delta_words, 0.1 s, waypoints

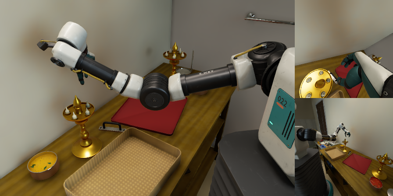R -261 399 779, 0 100 1, -12 -1 99, 42, tips 15 18 124, 24 75 126, 6 75 125, -10 40 66, -22 39 60. Base. Camera 728, -1 54 84, 100 2 0

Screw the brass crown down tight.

R right 14 up 11 away 31 tipaway 0 open 1t499499500i500500500m500501499r500500500l500500500 B500500500
